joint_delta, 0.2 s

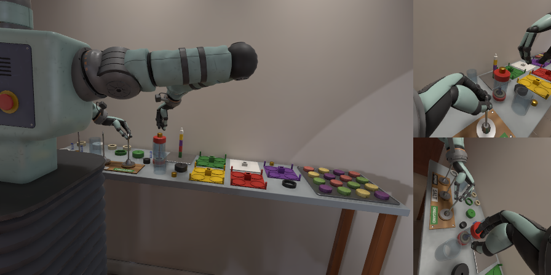R joints 52 99 -57 136 91 -46 31, 369 -256 1046, 0 0 -100, 77 64 0, 16, tips 12 25 104, 20 54 105, 5 54 105. L joints 62 33 -75 117 39 -60 128, 379 -107 989, -15 -67 -73, -98 22 0, 3, tips 13 -29 105, 20 -44 106, 5 -46 104. Torso joints 317. Base. Camera -522 -515 1244, 97 9 -24, 11 -99 8

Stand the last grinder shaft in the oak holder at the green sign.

R500500500500500500500499t500501500i500499500m500501500 L500500500500499500500505t500504499i500494500m500495500 B500500500
